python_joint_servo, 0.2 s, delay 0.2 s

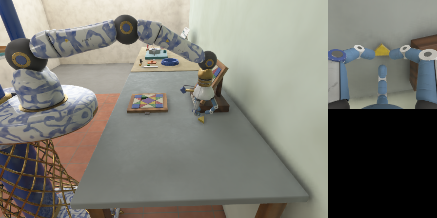R joints -15 72 -15 47 19 62 -47, 685 114 40, 0 5 -100, 66 75 4, 31, tips 0 -24 133, 20 11 133, -20 12 132. Torso joints 581. Base. Camera 505 -609 470, 1 87 -49, 100 -1 -1
arm.servo_j([-0.263, 1.263, -0.262, 0.816, 0.339, 1.087, -0.823])
arm.gripper.move(0.031)
arm.move_thumb(0.000, -0.024, 0.133)
arm.move_index(0.020, 0.011, 0.133)
arm.move_middle(-0.020, 0.012, 0.132)
torso.move(0.581)
base.move(0.000, 0.000, 0.000)

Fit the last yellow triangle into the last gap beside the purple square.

arm.servo_j([-0.260, 1.295, -0.260, 0.785, 0.336, 1.082, -0.820])
arm.move_thumb(0.000, -0.023, 0.133)
arm.move_middle(-0.021, 0.011, 0.132)
